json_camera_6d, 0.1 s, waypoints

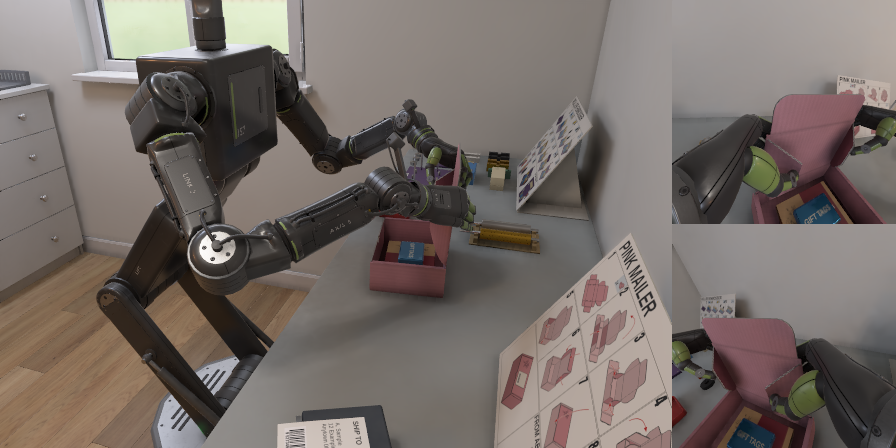R 221 -26 1019, 17 27 95, 99 -8 -15, 35, tips 15 21 124, 21 73 125, 4 69 125, -12 68 122, -27 90 109. L 252 -88 1152, -16 90 -41, -94 -1 34, 35, tips 15 -21 124, 21 -72 125, 4 -70 124, -13 -67 121, -27 -69 110. Base. Camera 590, -1 -91 -42
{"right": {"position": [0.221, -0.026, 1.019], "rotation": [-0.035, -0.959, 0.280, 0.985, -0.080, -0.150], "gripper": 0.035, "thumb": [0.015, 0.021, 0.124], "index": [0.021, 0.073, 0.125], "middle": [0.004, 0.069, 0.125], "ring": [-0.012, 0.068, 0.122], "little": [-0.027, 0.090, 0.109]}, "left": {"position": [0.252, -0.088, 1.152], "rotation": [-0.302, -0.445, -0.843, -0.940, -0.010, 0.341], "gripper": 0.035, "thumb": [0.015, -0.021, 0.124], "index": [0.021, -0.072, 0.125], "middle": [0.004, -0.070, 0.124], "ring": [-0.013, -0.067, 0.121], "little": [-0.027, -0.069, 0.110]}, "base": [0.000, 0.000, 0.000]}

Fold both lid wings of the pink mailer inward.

{"right": {"position": [0.227, -0.027, 1.021], "rotation": [-0.041, -0.958, 0.283, 0.984, -0.089, -0.156], "gripper": 0.015, "thumb": [0.015, 0.025, 0.123], "index": [0.021, 0.070, 0.125], "middle": [0.004, 0.066, 0.125], "ring": [-0.012, 0.066, 0.122], "little": [-0.027, 0.090, 0.109]}, "left": {"position": [0.255, -0.085, 1.146], "rotation": [-0.302, -0.444, -0.843, -0.940, -0.008, 0.341], "gripper": 0.022, "thumb": [0.015, -0.030, 0.123], "index": [0.021, -0.066, 0.125], "middle": [0.004, -0.067, 0.124], "ring": [-0.013, -0.067, 0.121], "little": [-0.027, -0.067, 0.110]}, "base": [0.000, 0.000, -0.001]}
